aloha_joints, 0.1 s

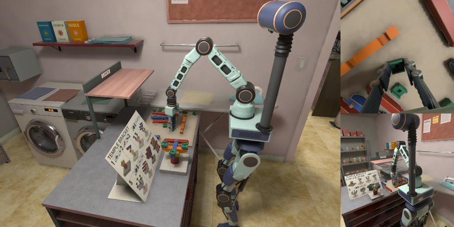R joints 4 39 3 112 -3 29 18, 483 -9 33, 0 1 -100, 29 96 1, 36. Torso joints 430. Base. Camera 182 1160 844, 22 -84 -50, -97 -24 -3
[0.063, 0.683, 0.049, 1.956, -0.053, 0.501, 0.315, 0.26, 0.430, 0.000, 0.000, 0.000]

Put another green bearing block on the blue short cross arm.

[0.063, 0.683, 0.049, 1.956, -0.053, 0.502, 0.315, 0.16, 0.430, 0.000, 0.000, 0.000]
